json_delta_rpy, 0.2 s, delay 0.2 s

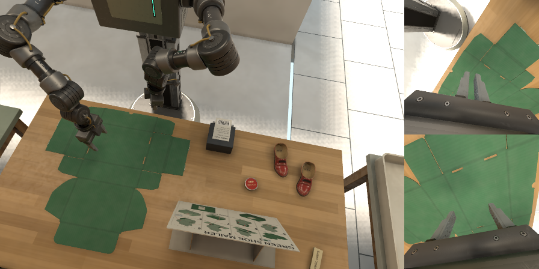R 566 -85 119, 0 13 -99, -99 11 1, 76. L 391 115 180, 0 -16 -99, 93 36 -6, 12. Base. Camera 1002 375 1144, -47 -3 -88, -16 99 5

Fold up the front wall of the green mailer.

{"right": {"position": {"x": 0.1, "y": -0.2, "z": -29.9}}, "left": {"position": {"x": -14.9, "y": -25.4, "z": -35.8}, "rotation": {"roll": 0.6, "pitch": -0.8, "yaw": -7.1}, "grip": 0.00}}
